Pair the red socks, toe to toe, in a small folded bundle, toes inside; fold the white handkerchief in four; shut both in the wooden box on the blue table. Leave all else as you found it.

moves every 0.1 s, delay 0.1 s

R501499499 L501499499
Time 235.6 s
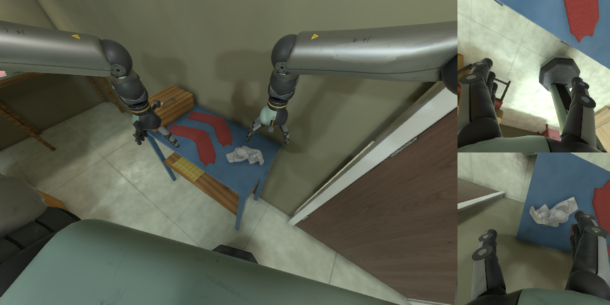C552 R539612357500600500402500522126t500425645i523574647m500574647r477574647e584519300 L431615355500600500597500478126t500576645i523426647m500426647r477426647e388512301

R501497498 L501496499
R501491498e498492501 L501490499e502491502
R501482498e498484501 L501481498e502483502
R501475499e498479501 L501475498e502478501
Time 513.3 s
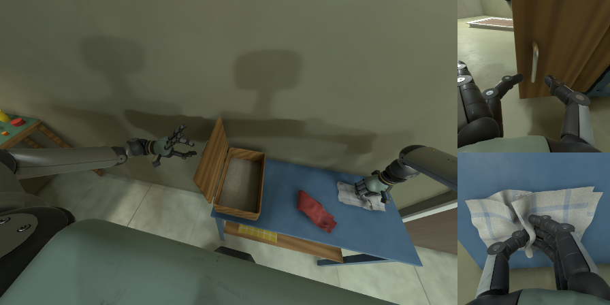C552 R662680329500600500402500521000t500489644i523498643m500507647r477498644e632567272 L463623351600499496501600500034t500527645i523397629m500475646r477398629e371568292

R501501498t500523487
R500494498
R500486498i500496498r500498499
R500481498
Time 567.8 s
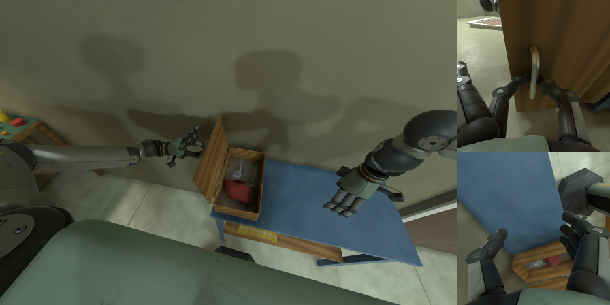C552 R595628304500600500447500415091t500445645i523554647m500554647r477554647e641536251 L477623351600498496502600499002t500511645i523398629m500491647r477397629e375570298

L519493496503500511500
L528491493504500517500
L531491491504500519500
L531494491504500519500
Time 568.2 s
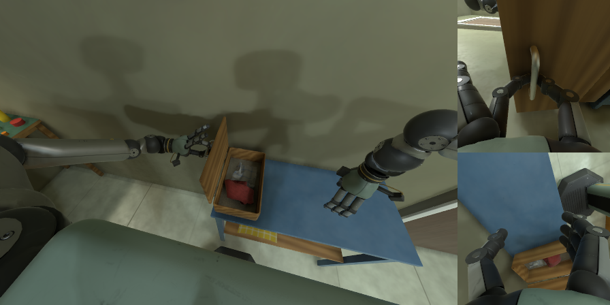C552 R595628304500600500447500415091t500445645i523554647m500554647r477554647e641536251 L486621349599515497485599503002t500511645i523398629m500491647r477397629e374562298

L530497491504500519500
L530499492504500519500e512483518
L530501493504500518500
L530504493504500518500
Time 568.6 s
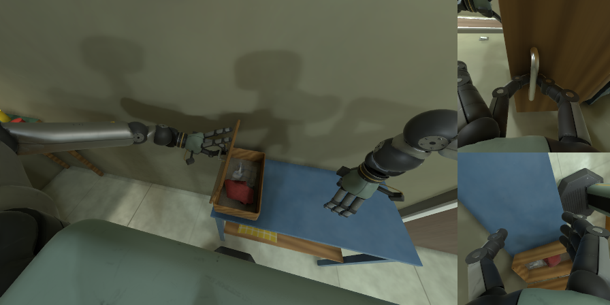C552 R595628304500600500447500415091t500445645i523554647m500554647r477554647e641536251 L499621347591542499458591509002t500511645i523398629m500491647r477397629e378555305

L530507492504500518500
L529508492504500518500
L528511492504500519500
L526514493504500519500e547480534
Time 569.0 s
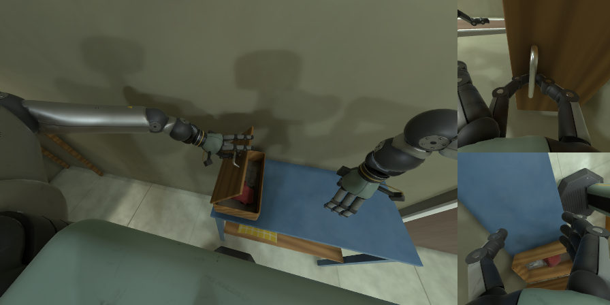C552 R595628304500600500447500415091t500445645i523554647m500554647r477554647e641535251 L511625344576565501436576514003t500511645i523398629m500490647r477397629e392550318

L525515494504500518500
L524517494505499518500
L522520493505499518500
L520521494504500518500
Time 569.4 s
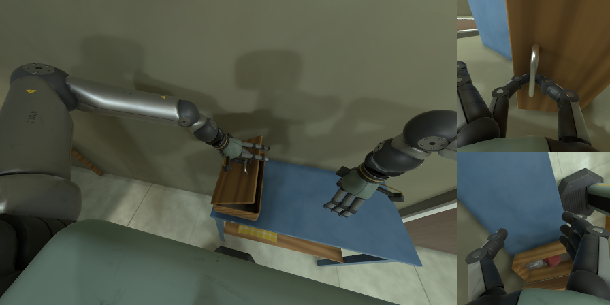C552 R595628304500600500447500415091t500445645i523554647m500554647r477554647e641536251 L521634341556582506418555517003t500511645i523398629m500490647r477397629e415543331

L518522495504500518500m500501499
L516522495504500517500
L513522496503500516500e560498506
L510520496503500514500e553500502
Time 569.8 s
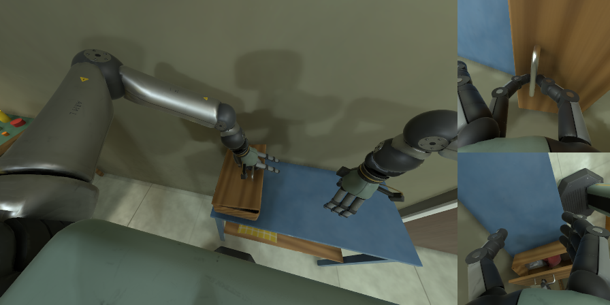C552 R595628304500600500447500415091t500445645i523554647m500554647r477554647e641536251 L528644340533594511407531520004t500512645i523398629m500490647r477397629e441541336

L508517497503500512500e546501499
L505515497503500510500m500502500
L504513498502500509500t500498499m500501500
L503509498501500506500t500502499m500497500
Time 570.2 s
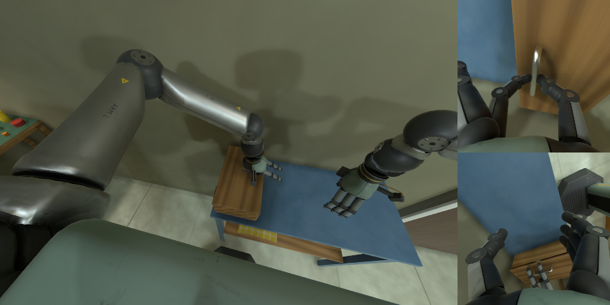C552 R595628304500600500447500415091t500445645i523554647m500554647r477554647e641536251 L531652339516598514403513521005t500513645i523398629m500490647r477397629e458542335

Lt500507499m500492500
Lt500512499m500489500
Lt500510500m500490500
hold
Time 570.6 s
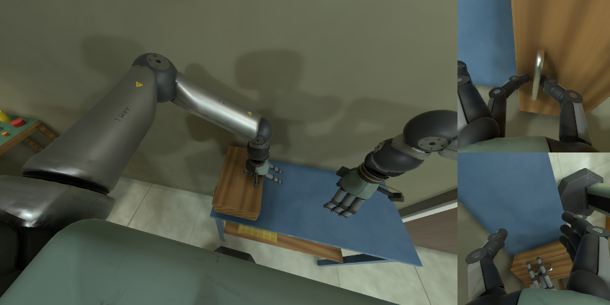C552 R595628304500600500447500415091t500445645i523554647m500554647r477554647e641536251 L532654339512598515403509521019t500519644i523398629m500483646r477397629e460543335

hold
hold
hold
L498494498
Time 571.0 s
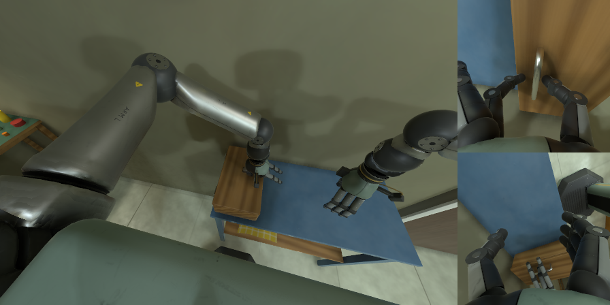C552 R595628304500600500447500415091t500445645i523554647m500554647r477554647e641536251 L532654339512598515403509521027t500523645i523398629m500478646r477397629e460543335

L496482497
L495473494
L495469492
L495468489e496478496
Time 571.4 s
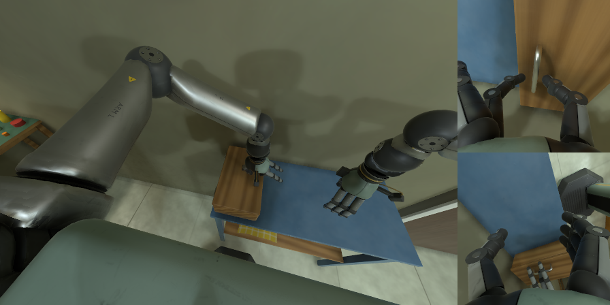C552 R595628304500600500447500415091t500445645i523554647m500554647r477554647e641536251 L531646337513598515403509521028t500523645i523398629m500478646r477397629e457537334

L497467486
L496466483
L496466482
L496465480
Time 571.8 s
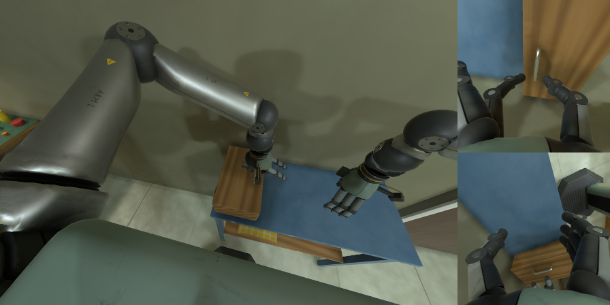C552 R595628304500600500447500415091t500445645i523554647m500554647r477554647e641536251 L530632332513598515403509521028t500524645i523398629m500478646r477397629e455527332

L496465479e498476491
L497472484
L497486492500500501500
hold
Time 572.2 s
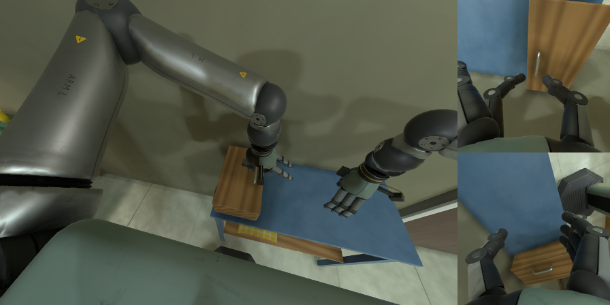C552 R595628304500600500447500415091t500445645i523554647m500554647r477554647e641536251 L529618325513598515403509521028t500524645i523398629m500478646r477397629e454519330

L499500500
hold
hold
hold
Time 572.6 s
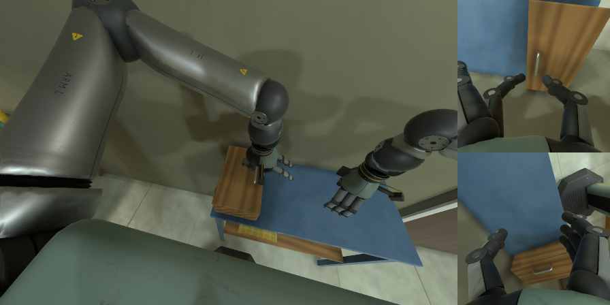C552 R595628304500600500447500415091t500445645i523554647m500554647r477554647e641535251 L529618325512598515403509521028t500524645i523398629m500478646r477397629e454519329

L498499498
hold
hold
hold
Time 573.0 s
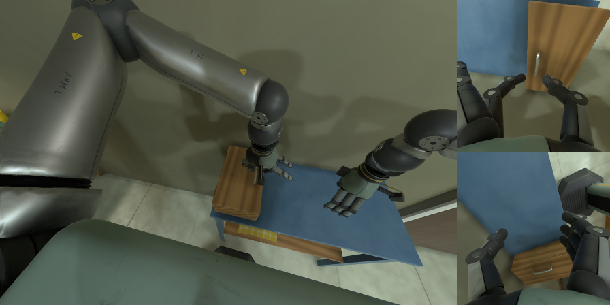C552 R595628304500600500447500415091t500445645i523554647m500554647r477554647e641536251 L529618324512598515403509521028t500524645i523398629m500478646r477397629e454519330

hold
hold
hold
hold
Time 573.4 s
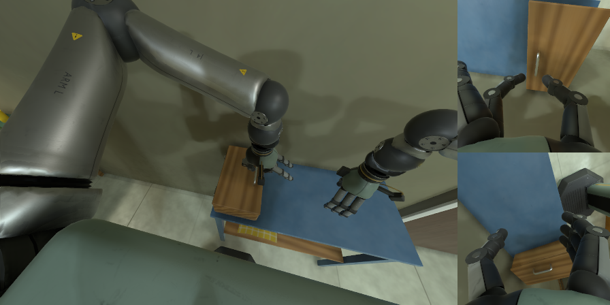C552 R595628304500600500447500415091t500445645i523554647m500554647r477554647e641536251 L529618324512598515403509521028t500524645i523398629m500478646r477397629e454519330

hold
hold
hold
hold
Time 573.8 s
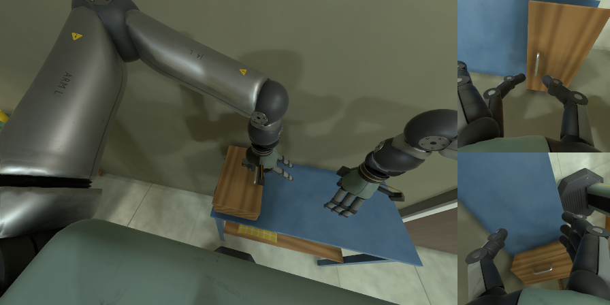C552 R595628304500600500447500415091t500445645i523554647m500554647r477554647e641536251 L529618324512598515403509521028t500524645i523398629m500478646r477397629e454519330

done
